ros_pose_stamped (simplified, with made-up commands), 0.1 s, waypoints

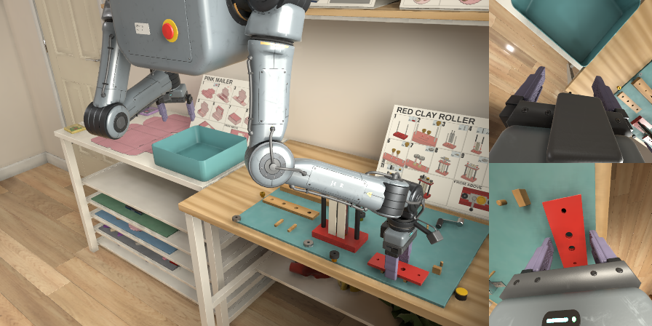R 204 -470 31, 0 0 -100, -100 -1 0, 70. L 255 382 267, 23 12 -97, 49 -87 2, 94. Base. Camera -712 -811 783, 66 61 -43, 65 -76 -7
right_pose: {position: {x: 0.2036, y: -0.4697, z: 0.0314}, orientation: {x: -0.711, y: 0.704, z: -0.001, w: 0.002}}
right_gripper: {position: 0.0697}
left_pose: {position: {x: 0.2553, y: 0.3822, z: 0.2666}, orientation: {x: -0.958, y: -0.254, z: -0.129, w: 0.027}}
left_gripper: {position: 0.0940}
base: {forward: 0.0000, left: 0.0000, turn_left: 0.000}

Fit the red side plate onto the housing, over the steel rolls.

right_pose: {position: {x: 0.2041, y: -0.4698, z: 0.0323}, orientation: {x: -0.711, y: 0.704, z: -0.002, w: 0.003}}
right_gripper: {position: 0.0438}
base: {forward: -0.0005, left: 0.0004, turn_left: -0.001}
